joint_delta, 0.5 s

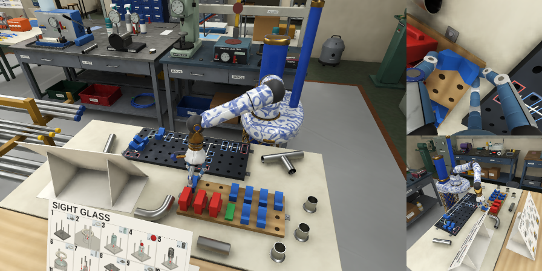R joints -7 66 -65 81 71 67 113, 589 -254 35, 17 0 -99, -99 -2 -17, 51, tips 0 -77 146, 10 7 149, -9 8 149. Torso joints 538. Base. Camera 1293 -19 818, -77 -21 -60, -26 97 -1

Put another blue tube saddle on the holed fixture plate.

R497486493498488510507485t500514504i496493497m505491496 B500500500
